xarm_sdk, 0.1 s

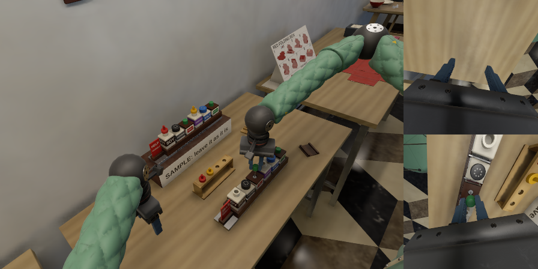R 615 49 139, 1 0 -100, 77 63 1, 20. L 642 455 183, 0 0 -100, -99 -16 0, 70. Camera 216 522 807, 64 -42 -64, -60 -79 -9
right.set_servo_cartesian([615.4, 48.7, 138.6, 179.7, 0.3, 129.2])
right.set_gripper_position(155)
left.set_servo_cartesian([642.3, 455.1, 183.1, 179.9, 0.1, -80.5])
left.set_gripper_position(541)

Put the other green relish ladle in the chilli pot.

right.set_servo_cartesian([615.7, 48.4, 133.2, 179.7, 0.3, 129.2])
right.set_gripper_position(109)
left.set_servo_cartesian([642.4, 454.9, 183.2, 179.9, 0.2, -80.6])
